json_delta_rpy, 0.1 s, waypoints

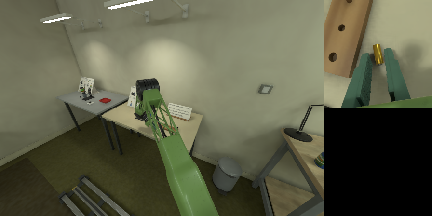R 907 16 15, -19 -62 -76, -95 30 0, 21. Base. Head -14 29. Camera 28 173 761, 85 -21 -49, -24 -97 0

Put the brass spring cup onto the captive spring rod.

{"arm": {"position": {"x": -2.0, "y": -7.0, "z": -8.9}, "rotation": {"roll": 0.1, "pitch": -0.1, "yaw": 0.2}, "grip": 0.19}, "base": {"forward": 0.1, "left": 0.0, "turn_left": -0.1}, "head": {"pan": 0.8, "tilt": 0.6}}
